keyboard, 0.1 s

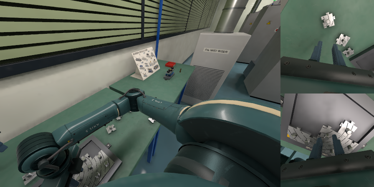R -226 437 93, 1 100 0, -12 0 99, 28. L -555 385 166, 0 100 0, 100 0 1, 28. Base. Camera 495, 0 59 81, 100 0 0

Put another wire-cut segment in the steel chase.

R> r3 w14
